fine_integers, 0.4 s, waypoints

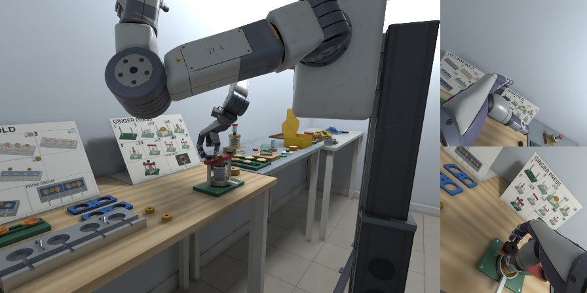R 450 -66 147, -1 0 -100, 99 -13 -1, 32, tips 15 23 124, 24 71 125, 6 71 125, -10 41 66, -22 39 59. L 552 138 605, 24 -91 -34, -95 -29 9, 96, tips 15 12 123, 21 -106 124, 4 -106 125, -13 -107 122, -28 -104 102. Base. Camera 2 779 368, 42 -89 -19, -90 -43 1
45028,-6590,14679,-23601,-20708,98,3242,1544,2331,12401,2411,7069,12471,600,7077,12502,-981,4071,6555,-2167,3935,5940,55226,13783,60541,17236,-11914,11237,9600,1504,1197,12309,2112,-10565,12424,398,-10618,12530,-1256,-10690,12154,-2815,-10437,10222,0,0,0

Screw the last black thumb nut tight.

45060,-6615,14694,-12482,-28740,62,2474,1544,2732,12401,2411,6769,12471,600,6677,12503,-981,4065,6521,-2146,3938,5950,55244,13737,60534,17245,-11914,11231,9600,1503,1195,12310,2112,-10563,12425,398,-10616,12531,-1257,-10692,12153,-2815,-10436,10223,-4,-4,-2
